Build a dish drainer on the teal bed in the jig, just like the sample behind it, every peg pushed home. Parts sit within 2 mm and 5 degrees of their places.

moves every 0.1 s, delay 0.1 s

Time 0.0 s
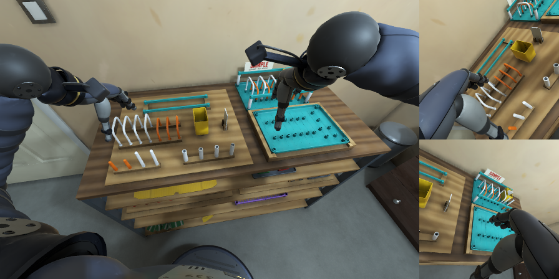C551 R545572336500600500521500598096t515488623i521606624m504606625r487607622l472604602e615539285 L442581334500600500479500402096t515512623i521394624m504394625r487393622l472396602e381584286 E512551

hold
R500498500 L500498500
R500493500e500494500 L500494500e500494500
R500487500e500487500 L500487500e500487499
R500481500e500480500 L500481499e500481499
R500477499e500478500 L500476499e500477501
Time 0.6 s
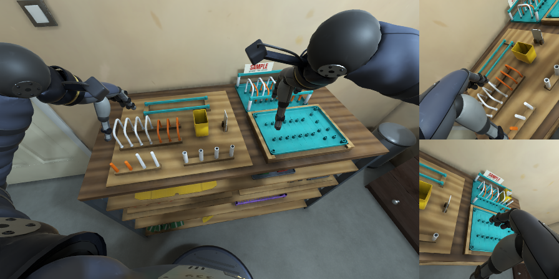C551 R545572336500600500521500598096t515488623i521606624m504606625r487607622l472604602e615539285 L442580334500600500479500402096t515512623i521394624m504394625r487393622l472396602e381584286 E512551

R500472499e500475500 L500472499e500473504
R500474500e500476500 L500474500e500475503
R500478500e500479500 L500478501e500478501
R500480500e500480500 L500480500e500480500
R500481500e500481500 L500481500e500481499
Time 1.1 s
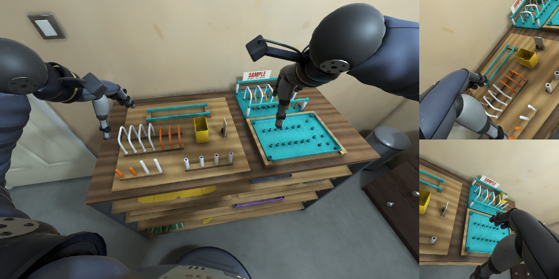C551 R545570336500600500521500598096t515488623i521606624m504606625r487607622l472604602e614539285 L442579334500600500479500402096t515512623i521394624m504394625r487393622l472396602e381584287 E512551

R500480500e500480500 L500480500e500480499
R500480500e500479500 L501479500e500479500
R500479500e500479500 L501479500e500479500
R500479500e500479500 L500479500e500479500
R500479500e500479500 L500479500e500480500
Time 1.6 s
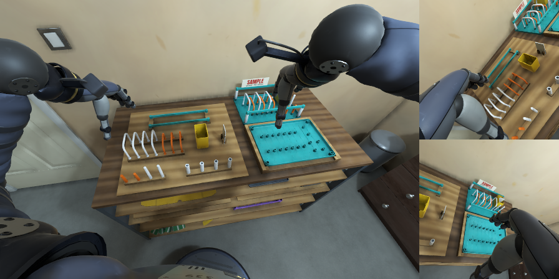C551 R545570336500600500521500598096t515488623i521606624m504606625r487607622l472604602e614539285 L442579334500600500479500402096t515512623i521394624m504394625r487393622l472396602e381583287 E512551

R500479500e500479500 L500479500e500479500
R500479499e500479500 L500479500e500479499
R500481499e501480500 L500481499e500481498
R501485500e501482499 L500485499e500485496
R501492500e501489500 L500492500e500491497
